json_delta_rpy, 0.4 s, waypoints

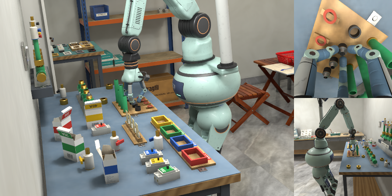R 355 150 40, 0 0 -100, 100 1 0, 22, tips 0 -19 147, 16 10 147, -17 10 147. Base. Camera 714 1767 574, -24 -92 -30, -96 27 -8

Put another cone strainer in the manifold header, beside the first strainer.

{"arm": {"position": {"x": 0.1, "y": 0.3, "z": 0.1}, "rotation": {"roll": 0.0, "pitch": -0.1, "yaw": 0.0}, "grip": 0.08, "thumb": {"thumb_x": 0.0, "thumb_y": 5.0, "thumb_z": 0.0}, "index": {"index_x": -4.0, "index_y": -3.0, "index_z": 0.0}, "middle": {"middle_x": 5.0, "middle_y": -3.0, "middle_z": 0.0}}}
